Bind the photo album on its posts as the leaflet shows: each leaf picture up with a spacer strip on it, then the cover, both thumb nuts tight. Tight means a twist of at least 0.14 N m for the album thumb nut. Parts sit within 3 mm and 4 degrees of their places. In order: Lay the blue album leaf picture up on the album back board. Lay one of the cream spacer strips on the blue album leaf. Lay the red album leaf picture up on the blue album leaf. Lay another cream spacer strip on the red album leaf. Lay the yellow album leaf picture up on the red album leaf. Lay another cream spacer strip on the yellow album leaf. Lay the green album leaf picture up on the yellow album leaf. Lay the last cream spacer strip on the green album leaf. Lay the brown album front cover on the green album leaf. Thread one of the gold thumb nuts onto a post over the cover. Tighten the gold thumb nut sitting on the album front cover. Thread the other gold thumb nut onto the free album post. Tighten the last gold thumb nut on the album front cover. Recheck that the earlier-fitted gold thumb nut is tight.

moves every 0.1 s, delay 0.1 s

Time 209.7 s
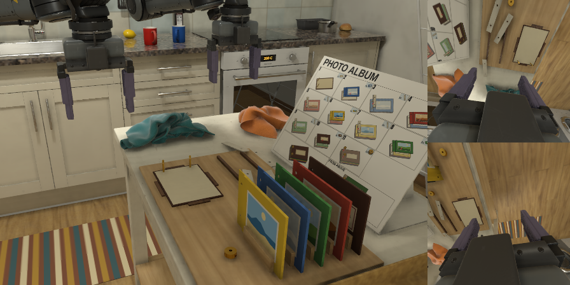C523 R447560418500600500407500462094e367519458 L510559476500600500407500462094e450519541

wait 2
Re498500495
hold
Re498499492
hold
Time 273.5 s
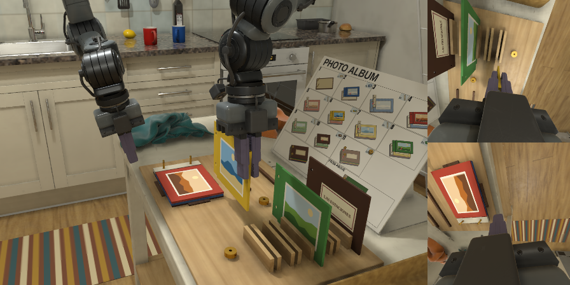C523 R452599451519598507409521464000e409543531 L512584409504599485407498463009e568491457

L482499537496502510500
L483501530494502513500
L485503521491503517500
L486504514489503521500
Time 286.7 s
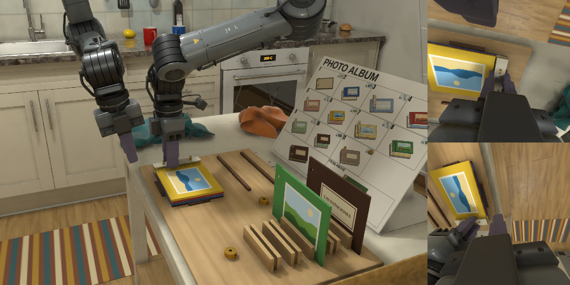C523 R453599451519598507409521464000e409543531 L472611468500600500463500593021e543519464

L500500500
hold
hold
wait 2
L500490500
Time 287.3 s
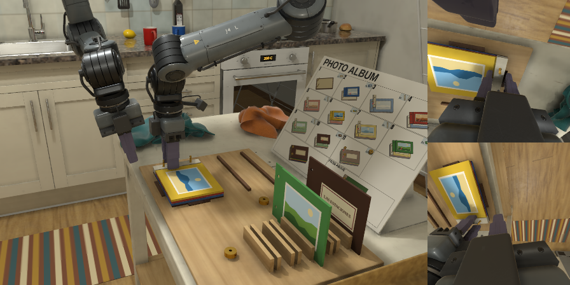C523 R453599451519598507409521464000e409543531 L472611468500600500463500593029e543519464

L502480498500499500500e501488489
L510473490499494500500e507473478
L521470481499489500495e516463475
L533472472499484500500e530465486
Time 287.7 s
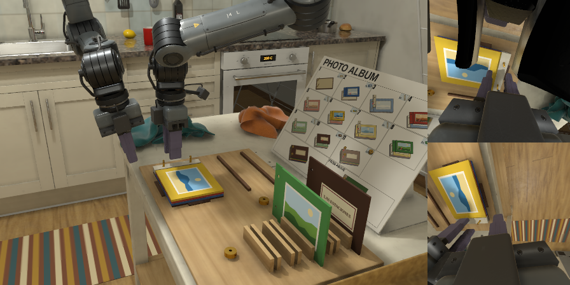C523 R452599451519598507409521464000e409542531 L477600464500600499455501589029e547509456

L540476465499480501500e540472500
L542478463499479501500
L543477462498478501500
L542477461498478501500
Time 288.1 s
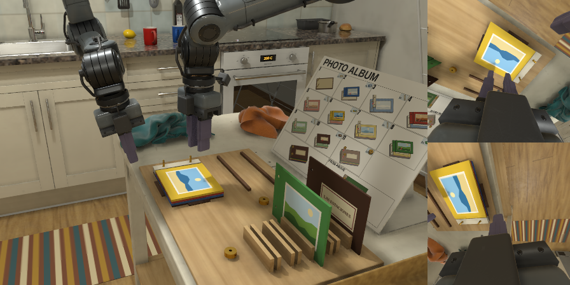C523 R453599451519598507409521464000e409542531 L495589448499600496429502570024e565497458

L543478461498479500500
L542480461498478500500
L540483460498477501500
L538486457498477501500e515483506
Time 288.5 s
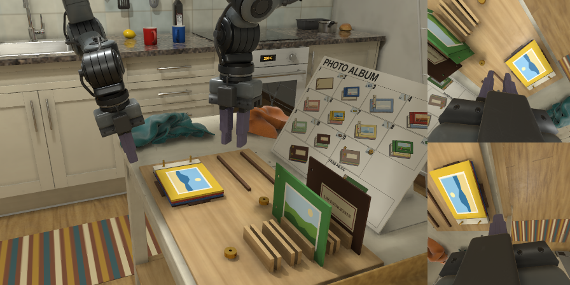C523 R453599451519598507409521464000e409542531 L513580430500600493409503542024e577489464

L536489455498477501500
L534492452497476501500
L533497451497475500500
L531500448497475500500
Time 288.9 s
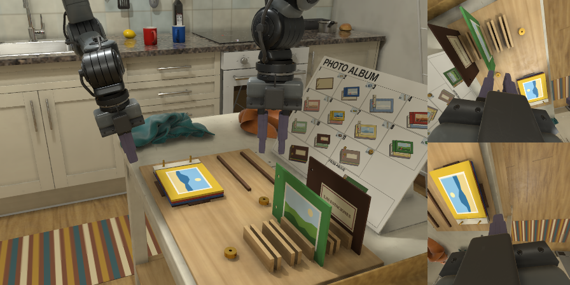C523 R453599451519598507409521464000e409542531 L529577409502599490400502506024e579485463

L530502447497475501500
L529504447497475501500
L527505452498476501500e477500481
L517508468498484500500e482500486
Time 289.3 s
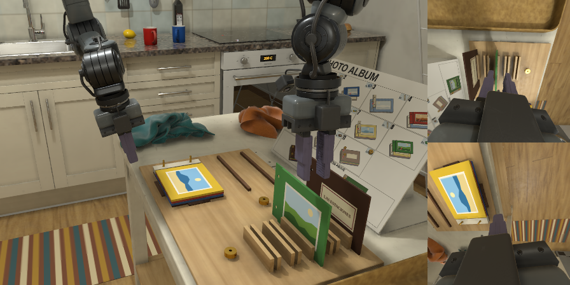C523 R453599451519598507409521464000e409542531 L541578389504599488404500472024e573485459

L507510486
L502509497499499499500
L501504500500499500500
L500500500
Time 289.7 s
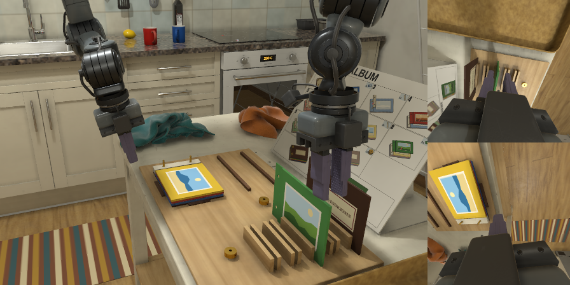C523 R453599451519598507409521464000e409542531 L544581383505599487407500463024e568486455

hold
hold
hold
L500508500
L500517500
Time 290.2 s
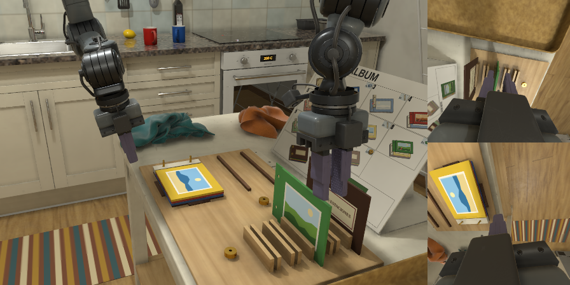C523 R453599451519598507409521464000e409542531 L544581383505599487407500462024e567487455

L499523501
L499526500
L500525500
L500522500
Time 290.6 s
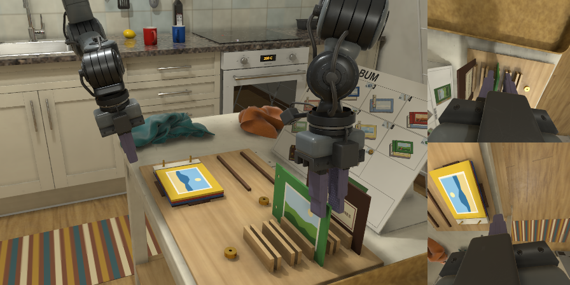C523 R453599451519598507409521464000e409542531 L544592383505599488407500462024e563492454

L501516500
L500510500
L500504500
hold
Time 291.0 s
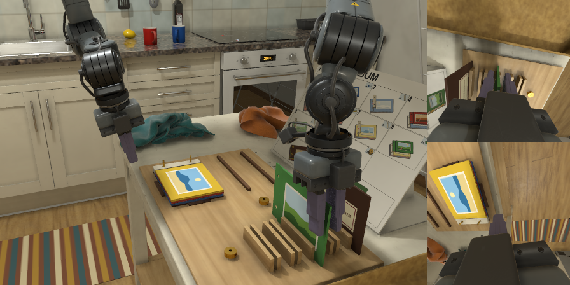C523 R453599451519598507409521464000e409542531 L544598383505599488407500462024e561495454

hold
L500500500500500500476
hold
hold
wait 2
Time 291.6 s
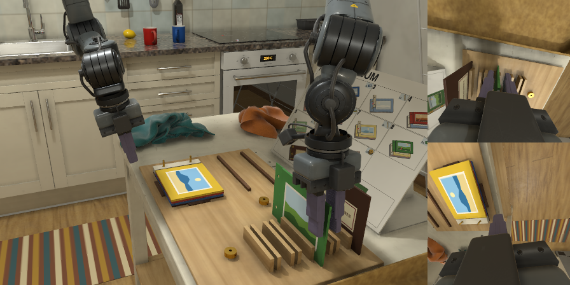C523 R453599451519598507409521464000e409542531 L544598383505599488407500462010e560495454

hold
hold
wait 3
L500491499
L499481501
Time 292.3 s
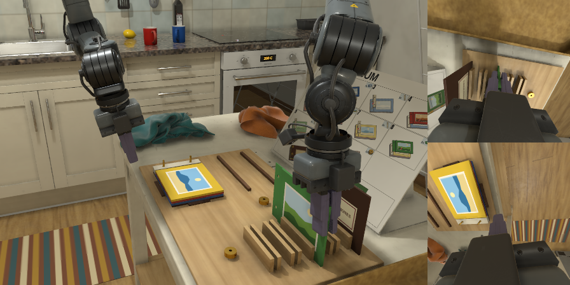C523 R453599451519598507409521464000e409542531 L544598383505599488407500462009e560495454

L496475510
L490475524e527488513
L484482540e530492519
L480489552500500500500e529497523
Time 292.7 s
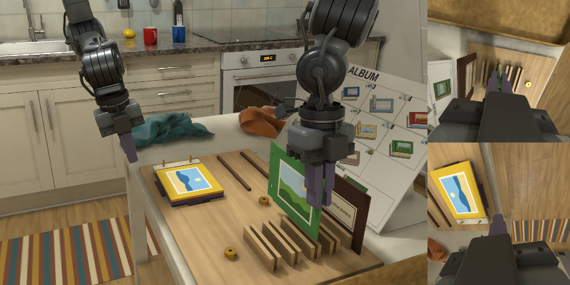C523 R453599451519598507409521464000e409542531 L541587390505599487407500462009e569490457

L477493557
L477494556500500501500
L477495550499501503500
L477496544498501506500
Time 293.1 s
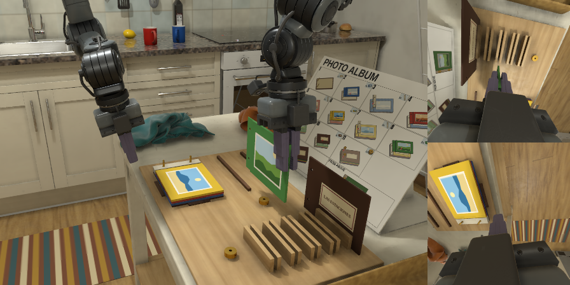C523 R453599451519598507409521464000e409542531 L530584417504599485407498463009e582490470

L477499535496501510500
L478501527494502513500
L478503518491503517500e522496534
L477504511489504521500
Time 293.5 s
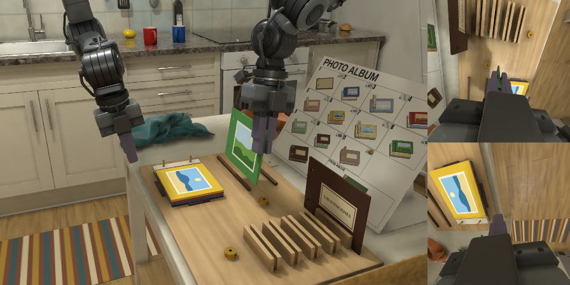C523 R453599451519598507409521464000e409542531 L521584428488597478408481466009e588491479

L478504506488504523500
L479504503487504523500
L479503502486504524500
L479503502486504524500
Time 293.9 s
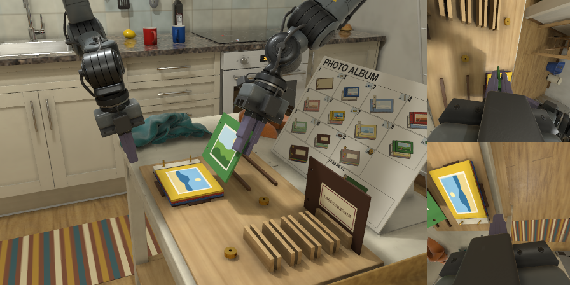C523 R453599451519598507409521464000e409542531 L510585431452579462421442479009e596491496

L481503502486503523500
L481503502486503524500
L481502503486504524500
L481502504486504523500
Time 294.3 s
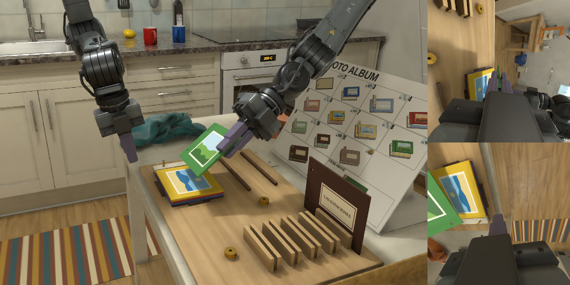C523 R453599451519598507409521464000e409542531 L501586433427548452446416497009e593499501

L482502505486503523500e481532501
L482502505487503523500
L485504505489503520500
L489508504491502515500
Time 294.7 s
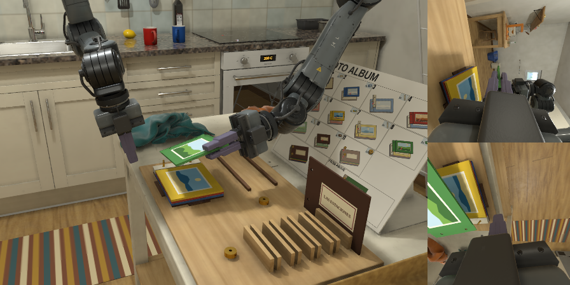C523 R453599451519598507409521464000e409543531 L493587435414512450477404517009e584514502

L493513503494501509500
L497515501
L499513500500500501500
L500508500
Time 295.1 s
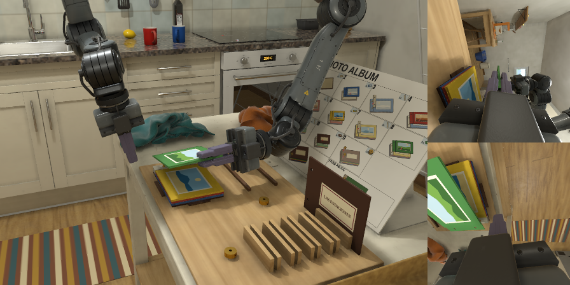C523 R453599451519598507409521464000e409543531 L491593436413502451486404522009e576522503

L500504500
L501502500
hold
hold
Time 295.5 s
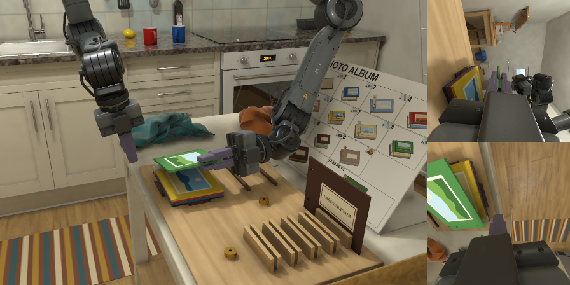C523 R453599451519598507409521464000e409543531 L492594436413502451486404522009e575523503

hold
L499502500
L499505500
L500506500
L500506500
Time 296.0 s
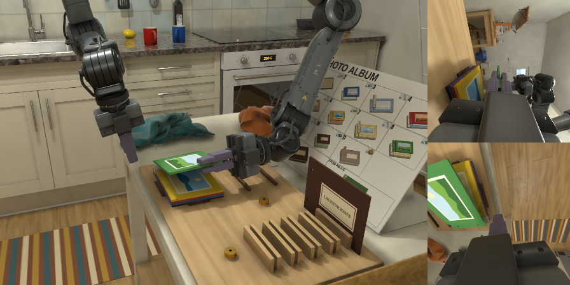C523 R453599451519598507409521464000e409543531 L491596436413502451485404522009e574524503

L500505500
L500503500
hold
hold
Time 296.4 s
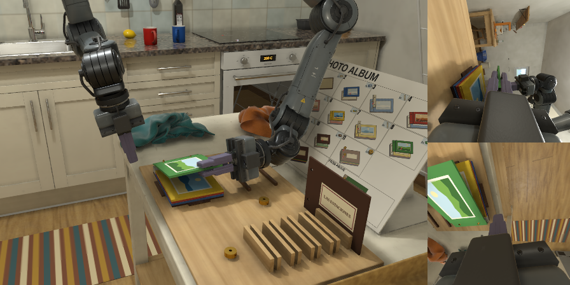C523 R453599451519598507409521464000e409543531 L491598436413502451485404522009e572525504

hold
L500500500500500500540
L500500500500500500540
L500500500500500500540
L500500500500500500540
L500500500500500500531
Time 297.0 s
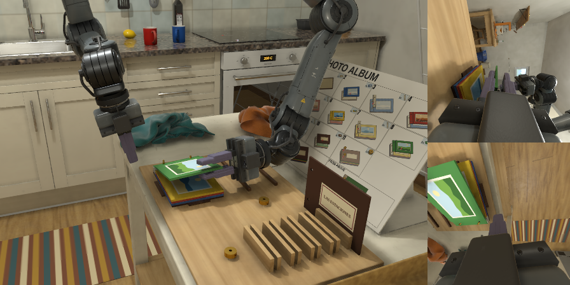C523 R453599451519598507409521464000e409543531 L491598436413502451485404522034e572525504

hold
hold
hold
hold
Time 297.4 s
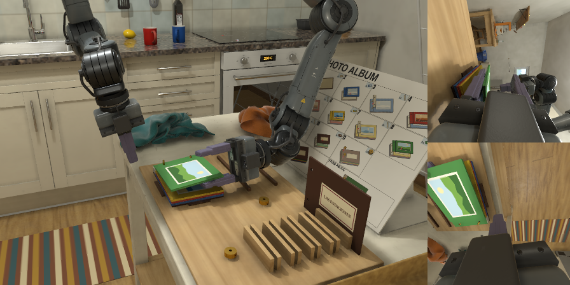C523 R453599451519598507409521464000e409543531 L491598436413502451485404522058e572525504

hold
hold
L501500497
L502500494
L504500488
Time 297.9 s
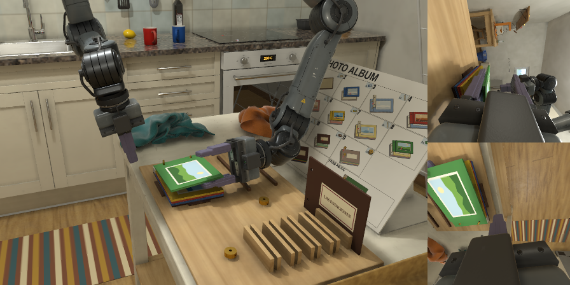C523 R453599451519598507409521464000e409543531 L492598435413502450485404522058e572525503

L506499484
L507496482
L508492482
L509487490502499496500
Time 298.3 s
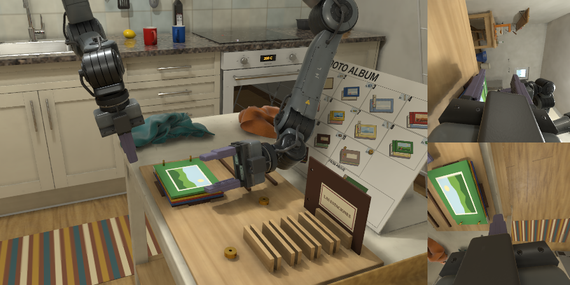C523 R453599451519598507409521464000e409543531 L494596428413502451486404522058e571525501

L509485501504498491460
L513491517506497485460e536464502
L515498530508495480460
L516501535510494477500
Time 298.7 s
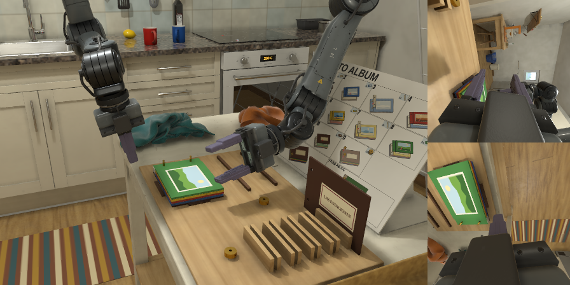C523 R453599451519598507409521464000e409542531 L500592433419525447464408512044e587510502

L515502537510495477460
L516503536510495477470
L516505535510494477500
L517507535510494477500
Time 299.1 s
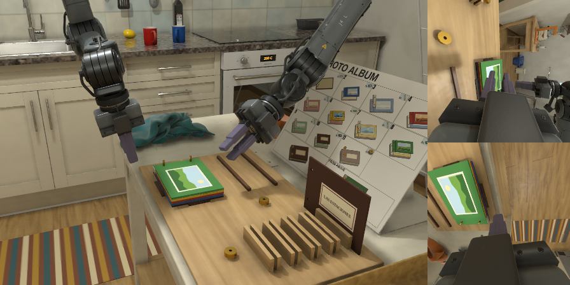C523 R453599451519598507409521464000e409542531 L506593447435555447437423497018e595499507

L517508536510494477500
L518510536510494477500
L518512536510494477500
L518513537510495476500e497507500
